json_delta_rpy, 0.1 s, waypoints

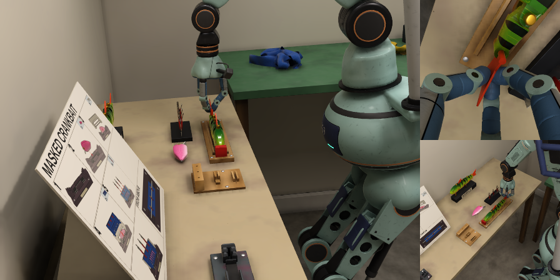R 388 -47 902, 1 -1 -100, 100 3 1, 0, tips 0 -7 145, 5 4 145, -4 4 146. Base. Camera 478 1419 1398, -5 -93 -38, -100 8 -6

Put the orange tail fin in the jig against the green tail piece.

{"arm": {"position": {"x": 0.4, "y": 0.0, "z": -11.8}, "rotation": {"roll": 0.0, "pitch": -0.1, "yaw": 0.0}, "grip": 0.32, "thumb": {"thumb_x": 0.0, "thumb_y": 30.7, "thumb_z": -23.7}, "index": {"index_x": -34.9, "index_y": -21.7, "index_z": -38.0}, "middle": {"middle_x": 32.9, "middle_y": -21.4, "middle_z": -37.7}}, "base": {"forward": -0.2, "left": 0.2, "turn_left": 0.0}}
